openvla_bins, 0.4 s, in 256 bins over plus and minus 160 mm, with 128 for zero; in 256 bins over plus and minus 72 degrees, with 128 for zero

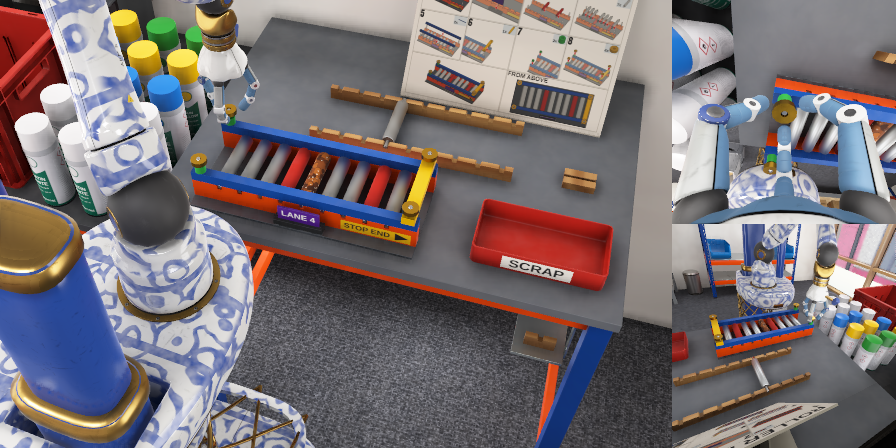R -207 -223 1492, 0 67 75, 80 45 -40, 40, tips 0 -28 146, 24 14 146, -24 14 146. Base. Camera 1077, -1 -66 -75

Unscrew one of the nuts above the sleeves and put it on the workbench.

128 129 129 128 186 192 72 128 128 128 128 128 128 128 128 128 128 128 128
